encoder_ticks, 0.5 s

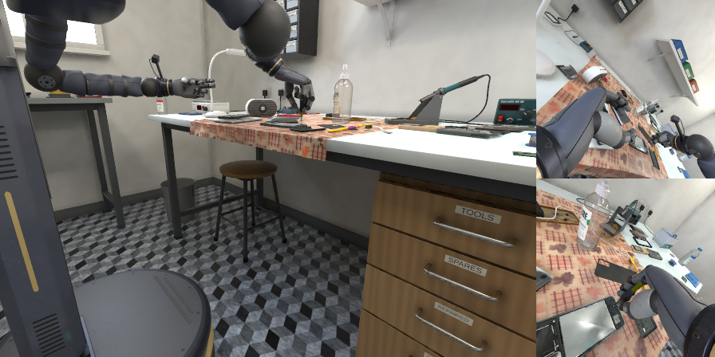R joints 42 18 -61 89 -3 -98 98, 592 -133 818, 19 -4 -98, 68 -72 16, 3, tips 15 37 124, 24 56 126, 6 55 125, -10 43 56, -22 41 51. L joints -17 27 6 103 121 -36 -4, 471 230 905, 29 -96 0, -96 -29 0, 35, tips 15 -22 124, 24 -72 125, 6 -72 125, -10 -40 66, -22 -39 59. Torso joints 703. Base. Camera -69 -724 856, 63 72 -29, 75 -66 0
2523,2253,1355,3061,2019,928,3166,3,15,37,124,24,56,126,6,55,125,-10,43,56,-22,41,51,1859,2361,2121,3222,3425,1641,2007,35,15,-22,124,24,-72,125,6,-72,125,-10,-40,66,-22,-39,59,703,0,0,2048

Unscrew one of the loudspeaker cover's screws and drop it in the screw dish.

2520,2281,1347,3089,2030,970,3127,0,16,48,121,22,49,123,6,51,123,-10,43,56,-21,41,52,1858,2360,2121,3223,3424,1642,2007,35,16,-22,124,24,-71,125,6,-72,125,-10,-40,66,-21,-39,59,703,0,0,2048
